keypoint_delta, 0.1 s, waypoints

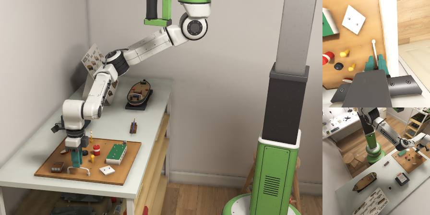R -314 791 1312, 0 100 0, -16 0 -99, 15. Base. Camera 1692, 1 39 92, 100 -2 0

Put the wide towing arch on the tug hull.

R501511500 B500500500
